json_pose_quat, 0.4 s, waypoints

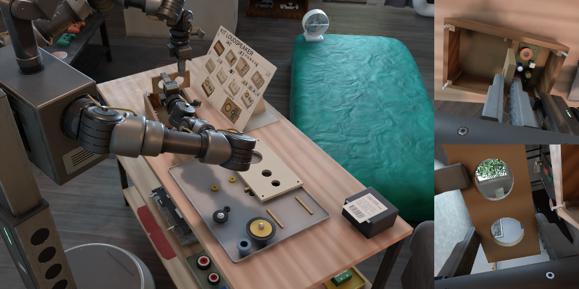R 516 6 1004, 45 90 0, 0 0 -100, 70. L 581 -19 1038, 0 1 -100, -45 -89 0, 9. Base. Camera -399 -1089 1892, 57 52 -64, 68 -74 1
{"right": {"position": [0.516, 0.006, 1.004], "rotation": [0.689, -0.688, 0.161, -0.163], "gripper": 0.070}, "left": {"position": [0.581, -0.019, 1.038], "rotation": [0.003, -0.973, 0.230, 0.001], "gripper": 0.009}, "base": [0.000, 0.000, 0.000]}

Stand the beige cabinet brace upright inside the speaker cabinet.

{"right": {"gripper": 0.092}, "left": {"rotation": [0.000, -0.973, 0.230, -0.002], "gripper": 0.000}}
